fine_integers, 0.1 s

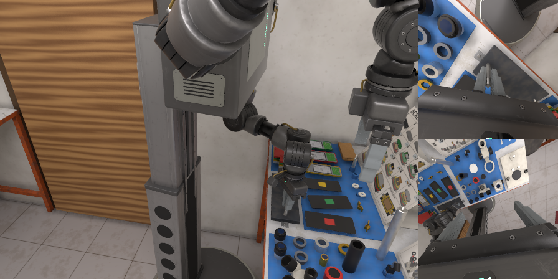R 381 -241 480, 0 0 -100, 0 -100 0, 110. L 272 49 62, 0 0 -100, -57 82 0, 11. Base. Camera 267 -738 775, -28 80 -53, 94 34 1
38051,-24076,48047,31414,-1,-8,11000,27168,4875,6152,-9432,29957,-21,1088,0,0,0

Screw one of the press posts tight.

38023,-24033,48072,31407,-6,4,11000,27127,4976,6050,-9417,29969,-19,0,18,1,-4
